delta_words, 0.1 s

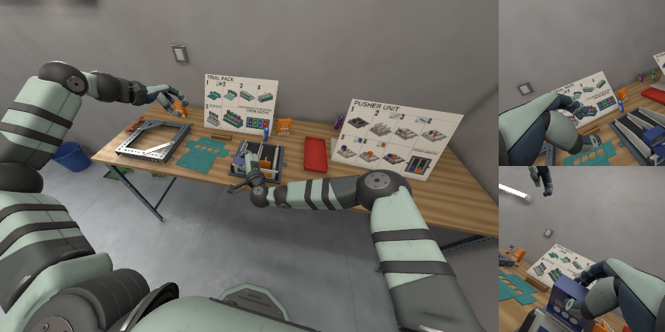R -27 483 452, -38 62 68, 16 -69 71, 23, tips 15 16 104, 21 52 106, 6 51 106, -8 36 47. L -231 297 519, 57 82 8, -17 21 -96, 39, tips 12 -14 105, 20 -65 105, 5 -66 105, -8 -34 55. Base. Camera 636, 0 75 66, 100 0 0

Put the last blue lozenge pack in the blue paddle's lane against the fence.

R right 2 down 5 away 15 tipnear 4 tipleft 1 close 15t499518496i498490497m499493497r500500500 L down 1 away 1 close 1t500500500i500501500m500499500r500500500 B500500500
